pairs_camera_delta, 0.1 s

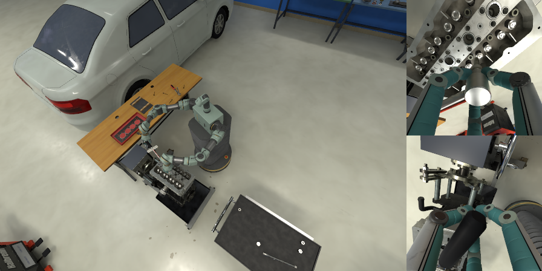R -572 82 1744, -10 65 76, 76 -45 48, 5, tips 0 -10 147, 9 5 147, -9 5 146. L -308 331 1552, -2 62 79, 62 62 -47, 15, tips 0 21 146, 12 -5 146, -12 -6 145. Base. Camera 2515, -9 -49 -87

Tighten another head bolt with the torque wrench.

R: position x=-1 y=-1 z=+0 rotation rx=-0.1 ry=+0.3 rz=+0.0 grip=-4 thumb thumb_x=-1 thumb_y=+2 thumb_z=-1 index index_x=+0 index_y=+0 index_z=-1 middle middle_x=+2 middle_y=-4 middle_z=-1 | L: position x=-1 y=-1 z=+0 rotation rx=-0.1 ry=+0.2 rz=+0.0 grip=+11 thumb thumb_x=+1 thumb_y=-35 thumb_z=-23 index index_x=-30 index_y=+28 index_z=-33 middle middle_x=+27 middle_y=+19 middle_z=-23 | base forward=+1 left=-6 turn_left=+0.0
